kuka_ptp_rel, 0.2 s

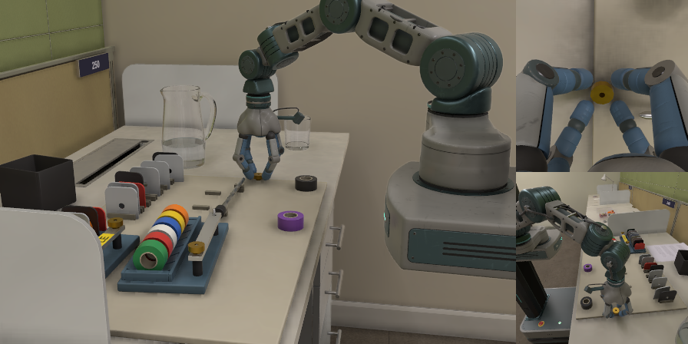R joints 88 -58 61 63 0 56 -80, 505 -414 35, 0 0 -100, 64 77 0, 35, tips 0 -27 157, 27 0 157, 0 27 157, -27 0 158. Torso joints 570. Base. Camera 138 1038 480, 24 -93 -29, -97 -24 -1

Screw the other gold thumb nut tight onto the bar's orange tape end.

PTP_REL {A1 -0.06, A2 0.06, A3 0.30, A4 0.07, A5 0.00, A6 -0.37, A7 0.00}
GRIP(35.3)
